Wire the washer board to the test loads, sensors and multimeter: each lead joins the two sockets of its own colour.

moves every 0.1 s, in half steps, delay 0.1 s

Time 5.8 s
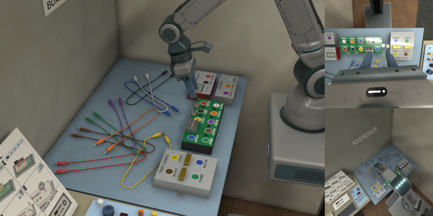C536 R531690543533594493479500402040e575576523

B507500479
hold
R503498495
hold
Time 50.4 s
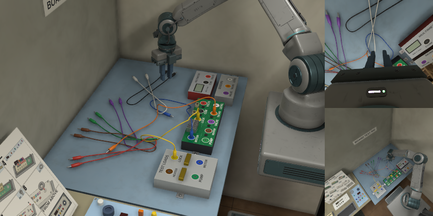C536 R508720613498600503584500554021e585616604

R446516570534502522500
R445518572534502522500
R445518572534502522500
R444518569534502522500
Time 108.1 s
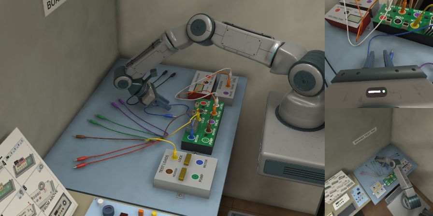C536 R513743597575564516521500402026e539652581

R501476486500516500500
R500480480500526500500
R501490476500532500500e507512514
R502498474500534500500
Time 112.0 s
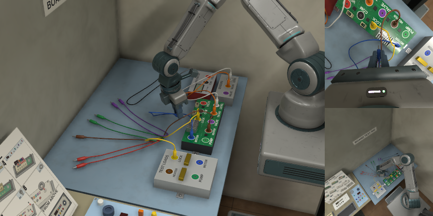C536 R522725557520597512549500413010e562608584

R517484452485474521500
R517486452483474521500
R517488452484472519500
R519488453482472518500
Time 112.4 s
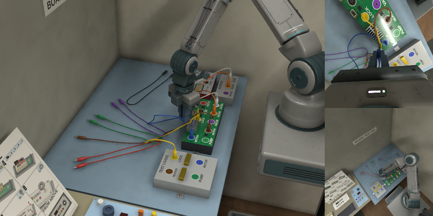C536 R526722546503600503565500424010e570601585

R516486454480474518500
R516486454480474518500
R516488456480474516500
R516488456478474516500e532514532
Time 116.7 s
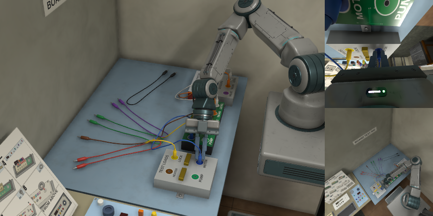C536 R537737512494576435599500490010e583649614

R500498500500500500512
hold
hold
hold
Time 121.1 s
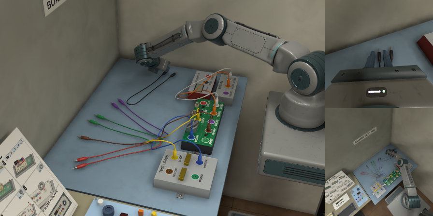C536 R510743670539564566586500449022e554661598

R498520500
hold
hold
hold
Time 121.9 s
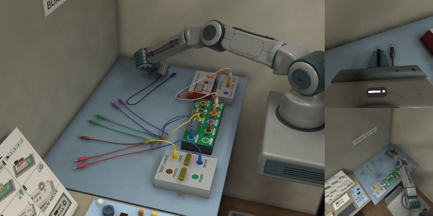C536 R510748670540564566586500448010e553665597

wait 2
R500476500493498505500
R501446494488496508500
R508422475479494512500e553394536
R511426449470490516500e571384538
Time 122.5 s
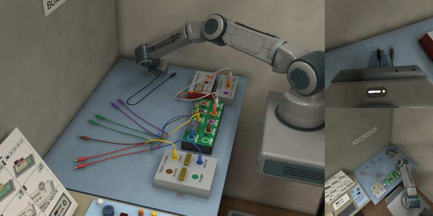C536 R509743670537567564586500450010e555658599

R516440430465490519500e579392534
R521456416466490517500e578410526
R519468412466490517500e575428521
R519472412464490517500e574444518
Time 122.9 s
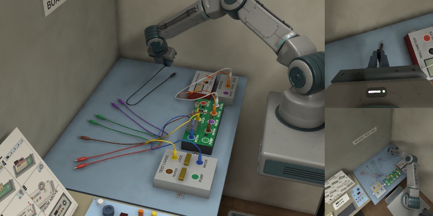C536 R513730656524584549590500456010e571635606

R521474413462488514500e574456516
R522476411462488514500e573464514
R519476412462490514500e571474514
R519476414462490514500e568486515
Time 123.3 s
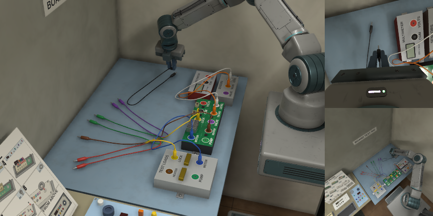C536 R517724638510596527593500464010e587625609

R521478415462488512500e566494515
R521478415462488512500e562502516
R522478417461490510500e560514517
R524480417461490510500
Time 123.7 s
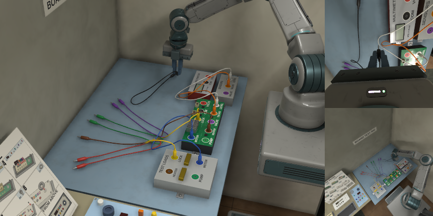C536 R521719619500600501596500471010e600622612

R530482419461488510500
R538484422461488510500
R547488426459488507500
R554492432459488507500
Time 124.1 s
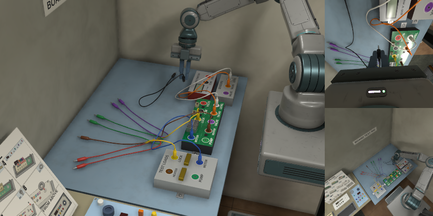C536 R528715602494596473598500479010e613626615

R557502435460490505500e568558515
R556516441462490506500e564570514
R544544459469490503500e540580515
R528566475475492503500
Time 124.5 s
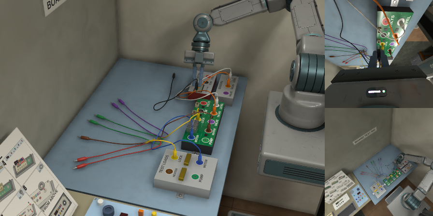C536 R540716588493584447599500487010e627638618

R513568488485496501500
R505554497
R500530500
hold
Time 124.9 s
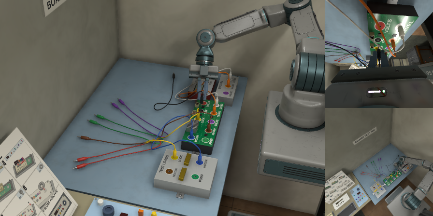C536 R544729585494577437600500490010e629651620

R500500500
hold
hold
hold
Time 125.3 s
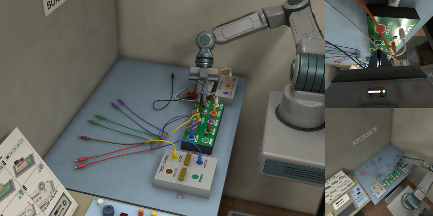C536 R543730585494578437600500490010e629651620

R500498502
hold
hold
hold
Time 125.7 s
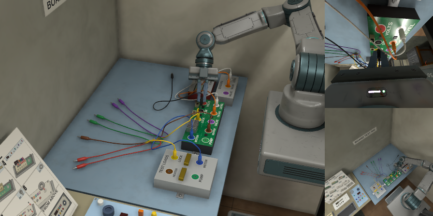C536 R543730585494578437600500490010e629651620

hold
hold
hold
hold
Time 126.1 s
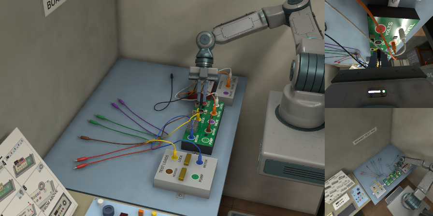C536 R543730585494578437600500490010e629651620

hold
hold
hold
hold
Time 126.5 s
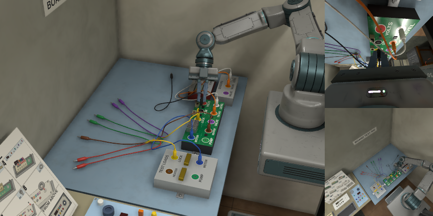C536 R543730585494578437600500490010e629651620

hold
hold
R500508498498500500500
R500514498496500501500
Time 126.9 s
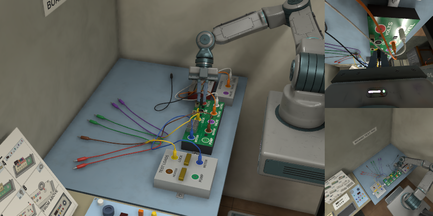C536 R543730585494578437600500490010e629651620

R498514498496500501500
R500510500
R500510500
R500510500
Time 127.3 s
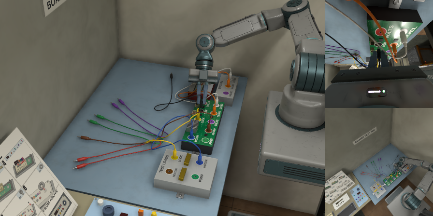C536 R543732585494576435600500490010e628654621

R500508500
hold
hold
R500510500
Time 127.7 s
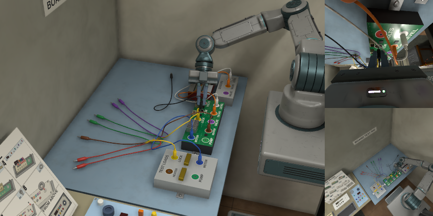C536 R543734585494576435600500490010e628655621

R500520500
R500528500
R500528500
R500526500
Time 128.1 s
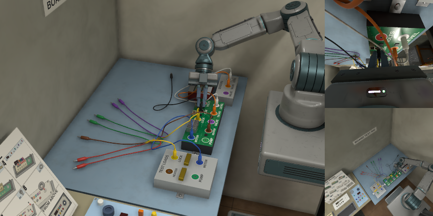C536 R543736585493575434600500490010e628656621

R500518500
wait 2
R500508500
R500500500
R500498500
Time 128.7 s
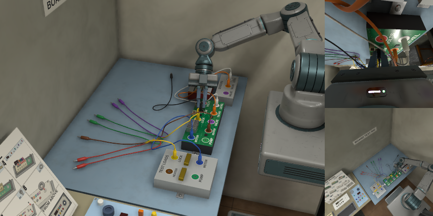C536 R543737585493575434600500490010e628657621

hold
hold
R500498500500500500512
Re500506500
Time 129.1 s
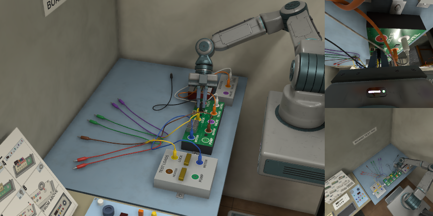C536 R543737585494576435600500490010e627656621

hold
hold
R500484508
R502458521
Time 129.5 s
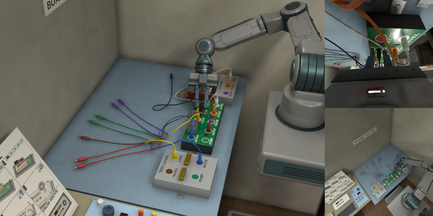C536 R543736585494576435600500490022e628657621

R500440535506500499500
R497434549519498498500
R491444557531496497500e488428491
R484464564538498496500
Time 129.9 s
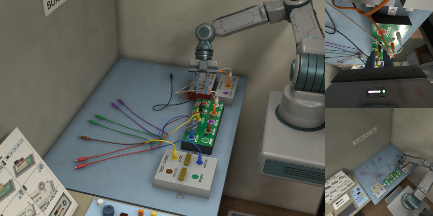C536 R543724594495582443600500491022e628647620

R477484567538498496500
R473496568538496496500
R473504568540496496500
R475508566539498498500
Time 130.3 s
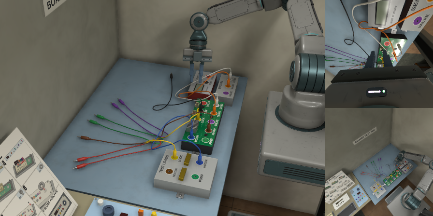C536 R538721608498595467600500494022e622635618

R475510566539498498500e463472492
R475512566539498498500e459476491
R473514566539496498500e457478490
R473512566541496499500e456478488
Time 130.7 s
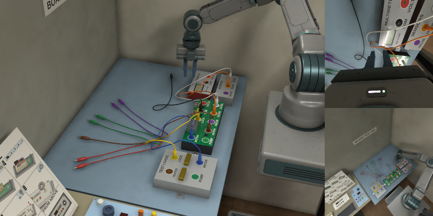C536 R533723622500600496600500495022e613628616

R474514564541498499500e453484490
R474514564539498498500e453490490
R474514564539498498500e453494490
R476514564541496499500e453502492
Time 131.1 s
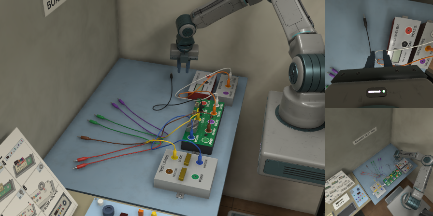C536 R527726636501597525600500497022e603625614

R476514562541496501500
R474516562539498500500
R474518562539498500500
R474522562541498501500
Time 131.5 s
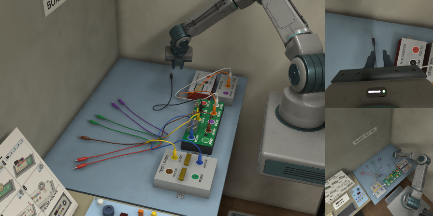C536 R522729650500586552600500500022e593626612

R479528559541498501500e455544500
R481538551539498500500e456558503
R486548536531498501500e463560502
R492552517516498500500e473554502
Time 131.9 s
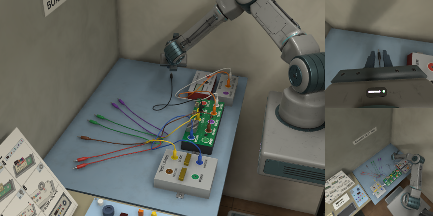C536 R517736662499568573600500502022e583635612

R499540504
R504518501502500500500
hold
hold
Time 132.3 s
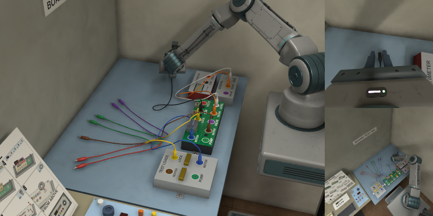C536 R516742663498564577600500502022e579642612

hold
R502518498
R502532498
R502532498
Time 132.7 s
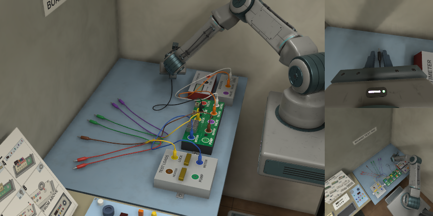C536 R517745663498564577600500502022e579643612

R500520500
R500510498
hold
hold
R500504500498500500478
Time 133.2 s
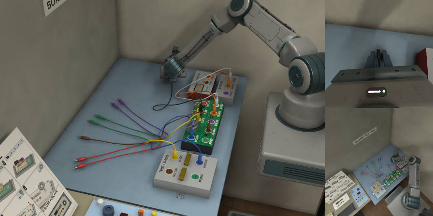C536 R517748663498564577600500502022e578646612

hold
R496504499
hold
R496504499
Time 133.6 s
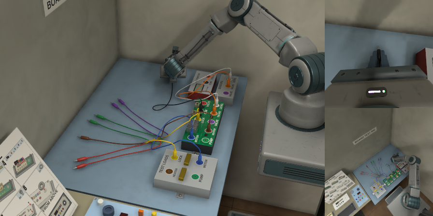C536 R517748663499564577600500502010e578646612

hold
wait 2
R496482499494506501500e508490502
R494460499487514501500
R496450501483524502500
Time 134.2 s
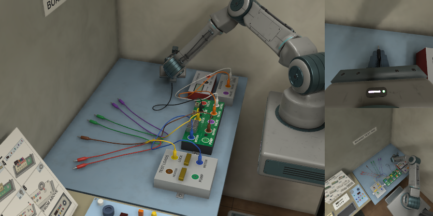C536 R517747663500565576600500500010e578646612

R498458498479530502500
R499466496477532503500
R504468493476532505500
R508470490478532505500e509500504
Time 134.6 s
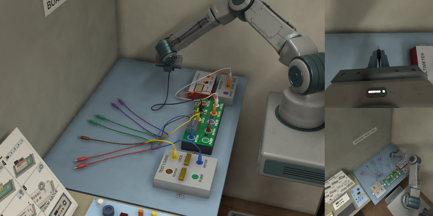C536 R516738662513575564598500480010e578641611

R510472490478532507500
R512478490478532507500
R515478489479532510500
R515482487481532510500
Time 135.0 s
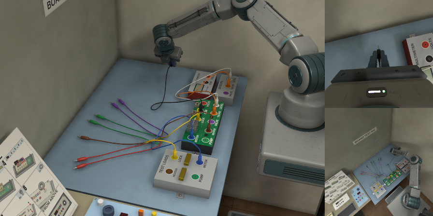C536 R518732660522586547591500457010e580640612

R515482487481534512500
R517484487481534512500
R517484487482532515500e532500511
R521486488484532515500e538502515
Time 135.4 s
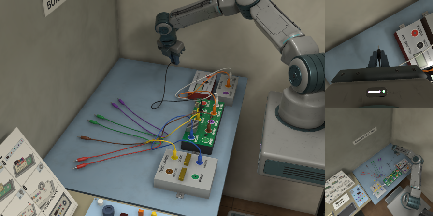C536 R521728657523593528577500437010e584640613

R521486488484532517500
R521486488486532517500
R521486486486532517500
R521488486487532520500
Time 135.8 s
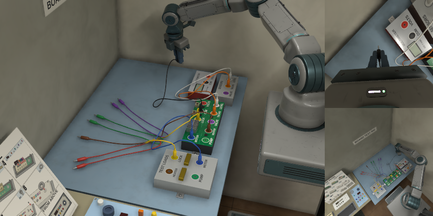C536 R526725655517598513560500420010e593639616

R521488488489532520500
R523486487489532520500
R524486485489532522500e570494507
R526488485491532523500e573492504
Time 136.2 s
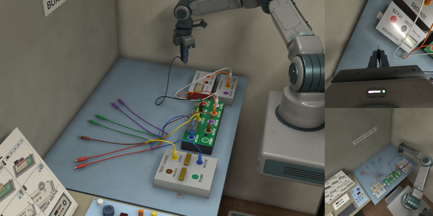C536 R530722652504600502539500408010e605636618

R525490487493532521500e572490500
R526488485495532521500e573488496
R526488485497532522500e575486492
R528488486499530522500
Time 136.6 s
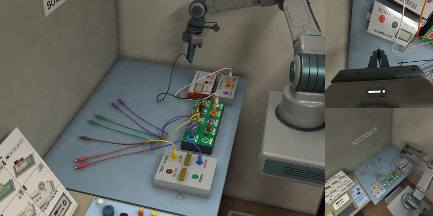C536 R536720649487599498516500401010e620634618

R526488483499530522500
R527490481499532522500
R527490481501532523500
R529492482503532523500
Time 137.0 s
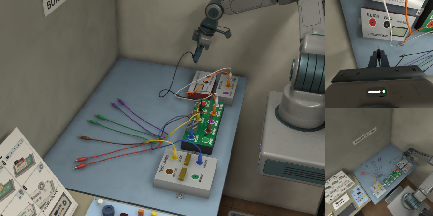C536 R541717645471596503492501400010e635629615

R529494482505532522500e551468472
R529500482507532522500
R527504481507532522500
R525508479508530520500e516460475
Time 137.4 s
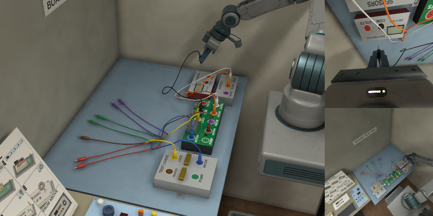C536 R547716642458589515468501405010e646622609

R523514479506528518500e535506489
R520530484506528518500
R516544491509528516500
R507548495508518512500
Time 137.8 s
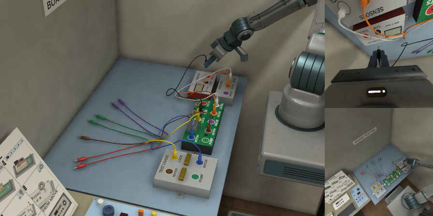C536 R553720637451582529449500414010e653623606

R500546500505508505500
R500534502
hold
hold
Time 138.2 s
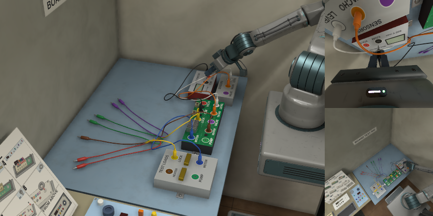C536 R553729636449578537442500419010e660641609

R500500498
hold
R498508500500500502500
R498514500501500506500
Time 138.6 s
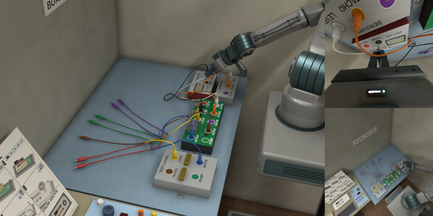C536 R553730636449578537442500419010e660642609

R498516500
R500512498
R500510498
R500510500
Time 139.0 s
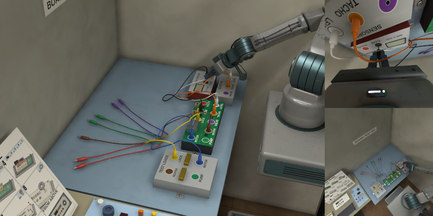C536 R553733636447576537442499419010e662647609

R500508500
R500504500
hold
hold
R500510500
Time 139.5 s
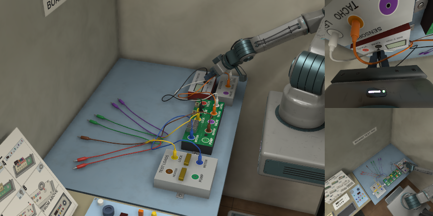C536 R553734636447576537442499419010e662649609

R500520500
R500528500
R500530500
R500528500
